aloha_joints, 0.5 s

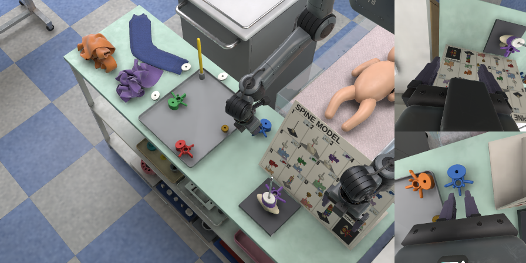R joints -8 0 6 78 -14 -89 11, 276 -259 66, -34 3 -94, 7 100 1, 24. L joints -7 -1 -6 105 -13 -99 19, 387 182 236, 0 0 -100, 0 -100 0, 94. Torso joints 717. Base. Camera 949 312 1504, -31 -42 -85, -73 68 -7
[-0.117, -0.026, -0.102, 1.841, -0.235, -1.731, 0.330, 1.00, -0.146, -0.008, 0.112, 1.353, -0.244, -1.551, 0.193, 0.25, 0.717, 0.000, 0.000, 0.000]

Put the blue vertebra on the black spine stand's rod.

[-0.116, -0.026, -0.102, 1.840, -0.235, -1.731, 0.331, 1.00, -0.147, -0.001, 0.100, 1.347, -0.225, -1.549, 0.214, 0.25, 0.717, 0.000, 0.000, 0.000]
